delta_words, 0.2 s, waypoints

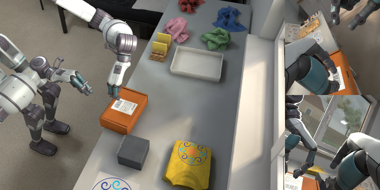R -254 909 818, 69 65 -31, 51 -74 -44, 11, tips 22 36 153, 23 80 155, 9 54 93. L -126 971 867, 1 100 0, 28 0 96, 19, tips 21 -38 153, 30 -78 154, 5 -78 154. Base. Camera 1830, 0 75 66, 100 0 0

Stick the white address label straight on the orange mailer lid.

R right 0 tipaway 0 open 1t500500500i500500500m500500500 L right 15 up 23 away 41 tipaway 0 open 1t500501500i500499500m501500500 B500500500
